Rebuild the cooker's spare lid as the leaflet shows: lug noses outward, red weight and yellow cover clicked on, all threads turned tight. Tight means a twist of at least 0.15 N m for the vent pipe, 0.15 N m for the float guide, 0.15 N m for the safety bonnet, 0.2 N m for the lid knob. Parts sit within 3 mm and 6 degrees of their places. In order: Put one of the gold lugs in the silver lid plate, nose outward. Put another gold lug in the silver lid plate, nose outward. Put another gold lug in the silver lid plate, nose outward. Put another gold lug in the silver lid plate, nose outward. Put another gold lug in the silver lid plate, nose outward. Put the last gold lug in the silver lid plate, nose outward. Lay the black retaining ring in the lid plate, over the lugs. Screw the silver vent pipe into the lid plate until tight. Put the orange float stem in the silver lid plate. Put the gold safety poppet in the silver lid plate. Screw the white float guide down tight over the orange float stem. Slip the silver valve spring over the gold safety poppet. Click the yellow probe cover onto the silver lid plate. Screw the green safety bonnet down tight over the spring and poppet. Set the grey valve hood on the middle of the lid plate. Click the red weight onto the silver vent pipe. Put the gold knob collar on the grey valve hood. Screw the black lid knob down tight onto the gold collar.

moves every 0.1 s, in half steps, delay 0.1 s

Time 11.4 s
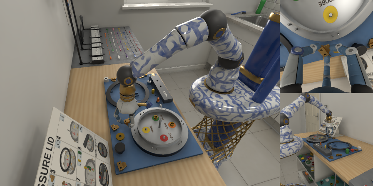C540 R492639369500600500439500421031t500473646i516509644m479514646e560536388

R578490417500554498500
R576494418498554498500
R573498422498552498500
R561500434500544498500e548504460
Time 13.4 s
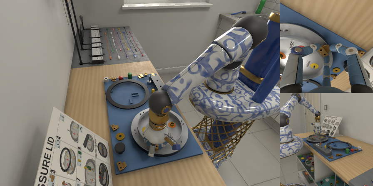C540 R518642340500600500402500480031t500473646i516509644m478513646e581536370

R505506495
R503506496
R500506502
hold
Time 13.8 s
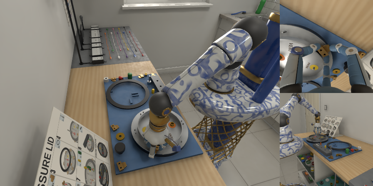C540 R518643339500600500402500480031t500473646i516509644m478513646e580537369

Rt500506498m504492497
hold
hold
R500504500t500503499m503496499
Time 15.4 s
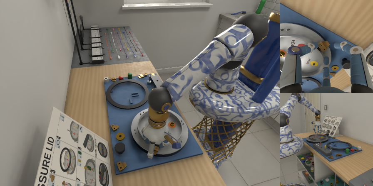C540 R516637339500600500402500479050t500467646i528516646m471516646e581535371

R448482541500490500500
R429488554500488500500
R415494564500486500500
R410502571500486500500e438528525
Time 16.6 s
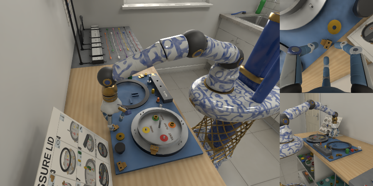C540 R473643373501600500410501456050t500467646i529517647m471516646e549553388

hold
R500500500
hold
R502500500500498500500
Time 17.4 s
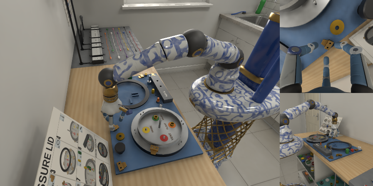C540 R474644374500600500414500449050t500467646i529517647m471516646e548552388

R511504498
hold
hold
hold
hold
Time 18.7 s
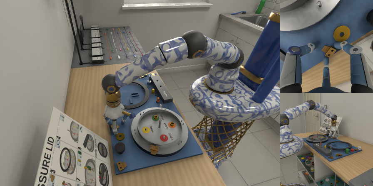C540 R476651374500600500417500445050t500467646i529517647m471516646e548553388

Rt500502500i497498500m502499500
Rt500508500i492496500m507496500
Rt500504500i498499500m502499500
Rt500504499i494497498m506497498
Rt500506498i491495497m509495497
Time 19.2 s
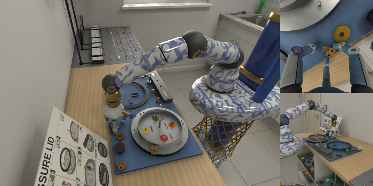C540 R476651374500600500417500445040t500472646i524514647m475514647e548553388

Rm509495497
Rt500505499
hold
hold
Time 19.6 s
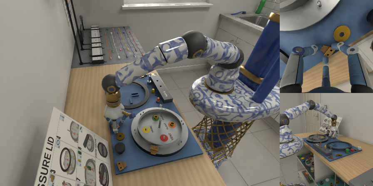C540 R476651374500600500417500445032t500478645i522511646m477511645e548553388

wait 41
R500498500
R500488500
R502476502
R511468506500496500500
R524464511500492500500e525460498
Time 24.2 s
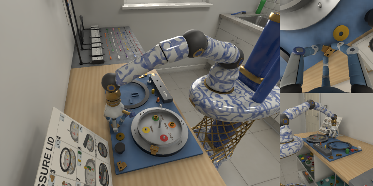C540 R476649374500600500417500445032t500479645i522510646m477510645e549552388

R549464521500484500500e541438499
R571464532502476500500
R594468542502470500500
R609472551500464498500
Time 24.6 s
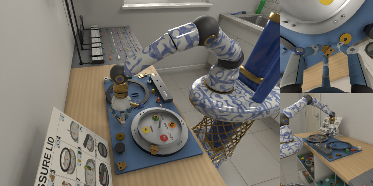C540 R483642378500600500422500437032t500479645i522510646m477510645e557539389

R618478554500460498500
R620486555502460498500
R618494552502460498500
R615498552502460498500
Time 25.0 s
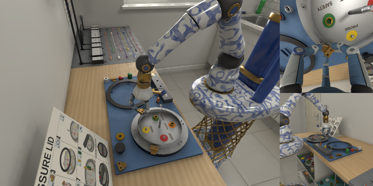C540 R510636390499600499444499417032t500479645i522510646m477510645e572520398

R601502547502466498500
R584506538503472496500
R558508527503480496500
R534508516500488498500
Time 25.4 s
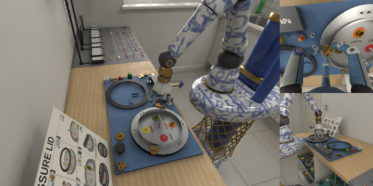C540 R530636398499600500465499406032t500479645i522510646m477510645e583510407

R515506507
R506502503
hold
hold
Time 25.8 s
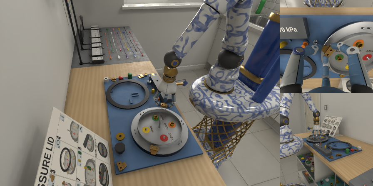C540 R536638401500600500472500404032t500479645i522510646m477510645e584509409

R500504498
R503508496
R502514498500498500500
R500518500e488510486
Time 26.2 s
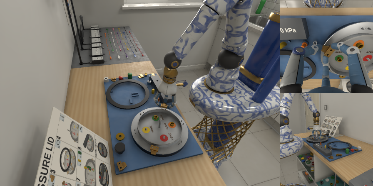C540 R536639401500600500472500404032t500479645i522510646m477510645e584510409

R498516500
R496510499
R502506500
R506504501
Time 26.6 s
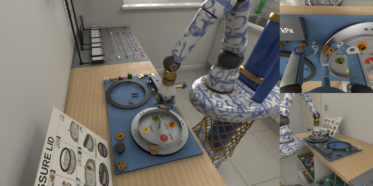C540 R536642401500600500473500404032t500479645i523510646m477510645e581511406

R502506500i492498497
R498506500
hold
hold
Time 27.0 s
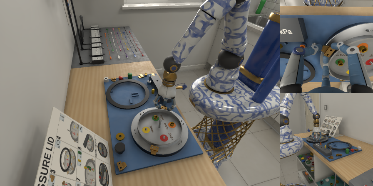C540 R536644401500600500473500404031t500479645i522510646m477510645e581512406

hold
R500504502t500499500i494500498m507499498
R500510502t500495501i499502500m502502500
Rt500490502i504506501m497505501
R502502502t500490502i506506501m495506501
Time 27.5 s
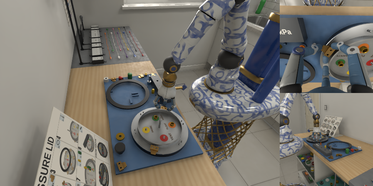C540 R536645401500600500473500404033t500477645i523510646m477510646e580512406

R501498504i506506501m495505501
R501498504i505504500
R502496502
R502492502i500501500
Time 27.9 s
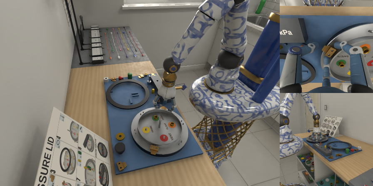C540 R537645402500600500473500404049t500468647i529517647m472516647e580512406

R502478502i499499500
R500466502
R496464509
R490464521500496498500
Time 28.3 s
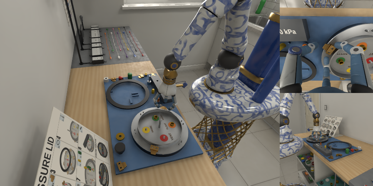C540 R537640402500600500473500404050t500467647i529517646m471517647e583510408

R483466539500492498500
R477470561502488500500
R466474585502484500500
R459476602500482500500
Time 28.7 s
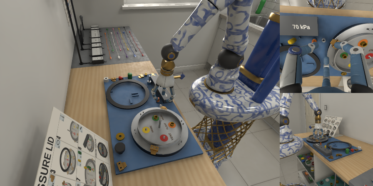C540 R533633411500600500478500402050t500467647i529516646m471517647e586508414

R453480613500480500500
R452486617502478500500
R452494619502478500500
R451500621502478502500e451522534
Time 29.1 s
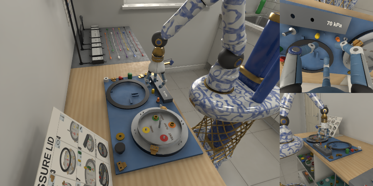C540 R525629431501600499491499400050t500467647i529516646m471517647e581509422

R451506621502478502500
R452514619502478502500
R454526616502478500500
R457536610502480500500
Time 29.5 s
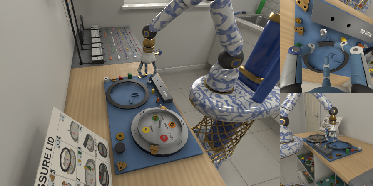C540 R514630460501600499510499400050t500467647i529516646m471517647e569515431

R463546593502484502500
R468550571502486502500
R479546547502490502500
R487540528502494502500
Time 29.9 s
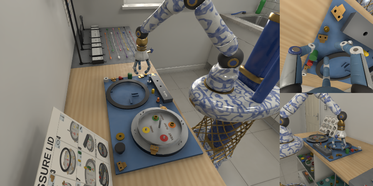C540 R506639481501600499523499403050t500467647i529516646m471517647e557525443

R494524511
hold
R500500498
hold
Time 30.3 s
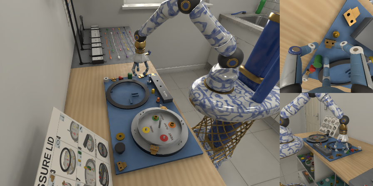C540 R504645484501600500526500403050t500467647i529516646m471517647e554529447

hold
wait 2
R498498500
hold
hold
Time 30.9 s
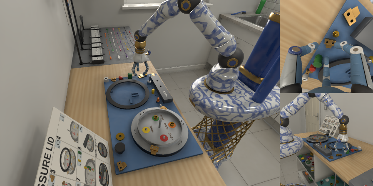C540 R504644484500600500526500403050t500467647i529516646m471517647e554529446

hold
R502500498500508500500e498500489
R503500496500516500500
R505500495500526500500
R507500495500534500500
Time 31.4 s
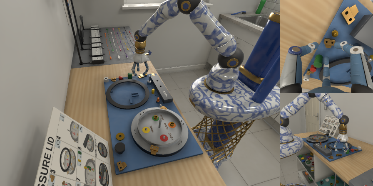C540 R504644484500600500520500402050t500467647i529516646m471517647e554529445

R507500495500530500500
R505500497500520500500
R502500498500510500500
R500500500
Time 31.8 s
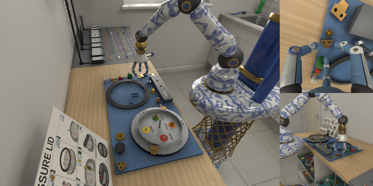C540 R506645483500600500500500400050t500467647i529516646m471517647e554529443

hold
hold
R500504500500494500500
R500510500500488500500
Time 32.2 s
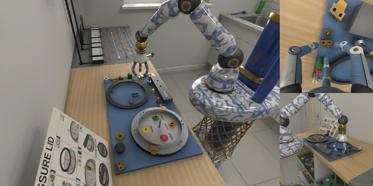C540 R506645483500600500498500400050t500467647i529516646m471517647e554529443

R500518500
R502526498
R502526500
R500520500
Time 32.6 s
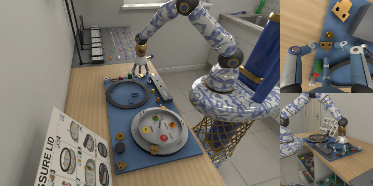C540 R506649483500600500503500400050t500467647i529516646m471517647e552531444

R500510500
hold
hold
Rt500506500i496498500m505497500
Rt500511500i491495500m510494500
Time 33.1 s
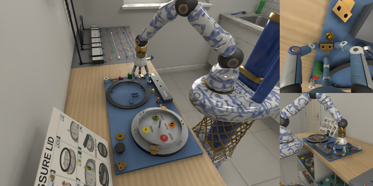C540 R506651483500600500503500400050t500468647i529516646m471517647e552532445

Rt500503499i496498499m504497499
Rt500506498i492495498m511494497
Rt500506497i492494497m510494496
Ri493494498
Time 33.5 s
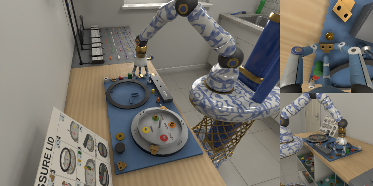C540 R506651483500600500503500400038t500473646i523515646m476514646e552532445

R498494500t500506498i494493497m504497498
R498482500
R501470494500502500500
R501464484500506500500m501500500
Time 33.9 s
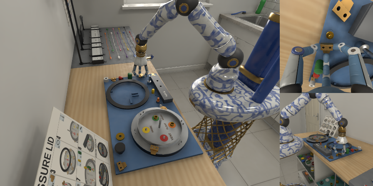C540 R506649483500600500503500400030t500475646i522515646m484509643e552531445

R500464467500514500500
R500468445500524500500e513476452
R501472419500536500500i495492497
R499476394498546500500
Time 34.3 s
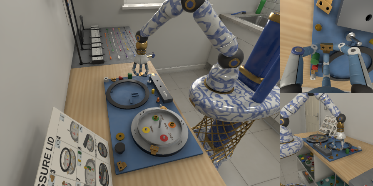C540 R506642476500600500493500400030t500475646i522515646m485509643e556526438

R499482382498552498500
R501486374498554498500
R502490370498556498500
R502494370498556500500e521498418
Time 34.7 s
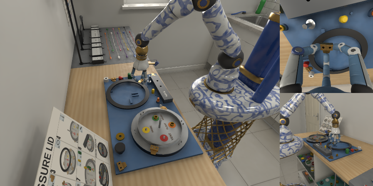C540 R506637448500600500452500412030t500475646i522514646m485509643e560521422

R499498372498556500500i496491497
R499500372498558498500
R499502374498556498500
R501504376498554500500
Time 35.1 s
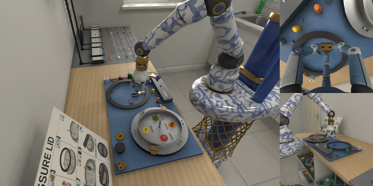C540 R505637420500600500420500440031t500474646i523513646m485509643e565521405

R500502390500548500500e520518435
R500504411500540500500e516520444
R500504433498530500500e511516461
R499504459498520500500
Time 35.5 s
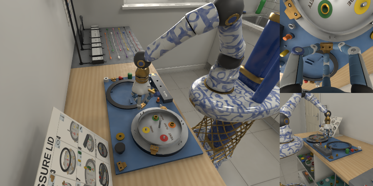C540 R505638400500600501406501467031t500474646i523513646m485509643e570525391

R498500477498510502500
hold
hold
hold
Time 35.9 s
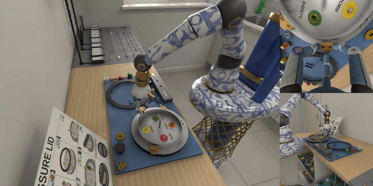C540 R505638393500600500403500476031t500474646i523513646m485509643e571527388

hold
hold
hold
R502500502
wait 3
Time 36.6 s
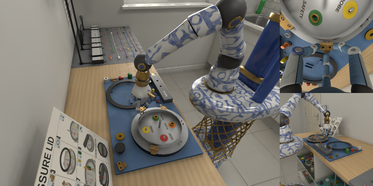C540 R505638394500600500403500475031t500474646i523513646m485509643e571526388

R498504502500502498500
R498510502
R498514502500502500500
R500514500
R500512502
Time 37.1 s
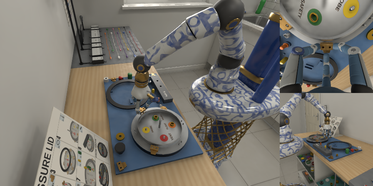C540 R505640394501600500403501477031t500474646i523513646m485509643e569528388

R498508502
R502506500
R505506497
R503506496
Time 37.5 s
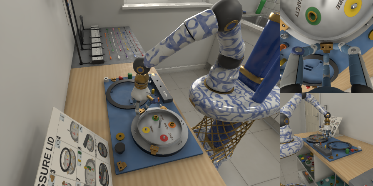C540 R505642394500600500403500477031t500474646i523513646m485509643e568529387

R500504500
R498502502
hold
hold
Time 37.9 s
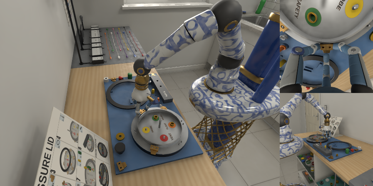C540 R505643394500600500403500477031t500474646i523513646m485509643e568529387

hold
R500504500t500503499i497496499
R500510500t500499500i499500500
R500508502i501500500m499501500
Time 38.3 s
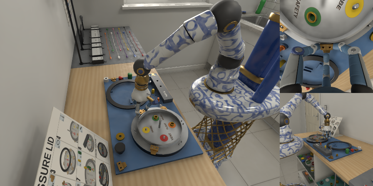C540 R505644394500600500403500477031t500474646i524514646m485509643e568529387

R499502504t500499500i502501500m498501500
R497498504t500498500i502501500m497502500
R497498504t500497500i502501500m497502500
R497496504t500495500i504502500m492504502
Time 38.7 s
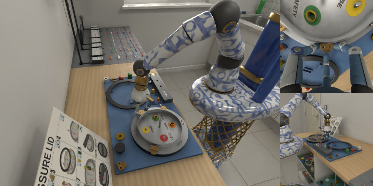C540 R505645395500600500403500477036t500472646i525515646m483510643e567530387

R498492502i503501500m491505502
R500482500m492505502
R500474498m495503502
R498472491m497502501
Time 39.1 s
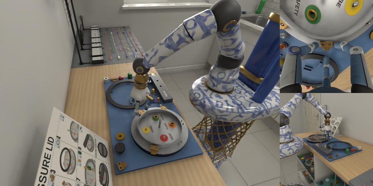C540 R504643395500600500403500477047t500468646i528516646m475515645e568529388

R496474479500498500500m498501501
R490478457500494500500
R485480438500492500500
R479486417500490500500e504524466
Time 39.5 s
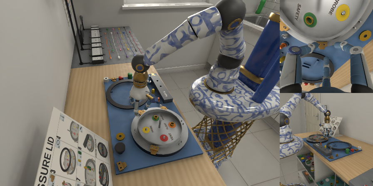C540 R503637388500600500403500474049t500467646i529516646m472516646e570527387

R478490400500488500500
R476492390500488500500
R474496387500488500500
R474502387498488500500
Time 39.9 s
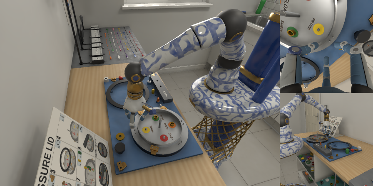C540 R497634367501600501406501466049t500467646i529516646m472516646e570534379

R474506387498488502500
R474512389498486502500
R475516394498486502500
R478524410498490502500
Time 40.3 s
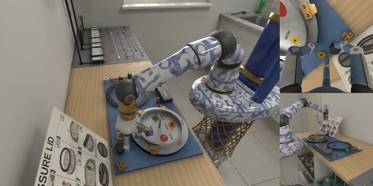C540 R493636345501600501409501458049t500467646i529516646m472516646e565547373

R481530429498492502500
R487534451
R491534470498496500500
R496522487
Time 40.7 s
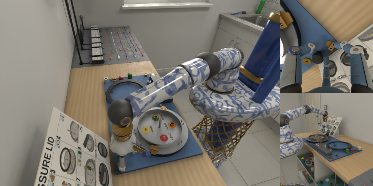C540 R489643329500600501412501453049t500467646i529516646m472516646e558565370

hold
hold
R498500500
hold
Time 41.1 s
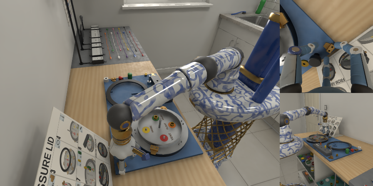C540 R489645328501600501412501452049t500467646i529516646m472516646e556568370

hold
R498504502498502500500
R496508499498504500500
R496518499500504500500
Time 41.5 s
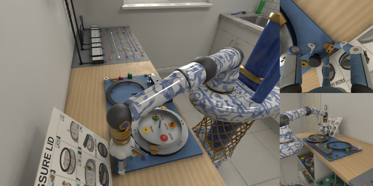C540 R488645328501600500412500453049t500467646i529516646m472516646e556569370

R498524500
R500522500
R500518500
R500510500
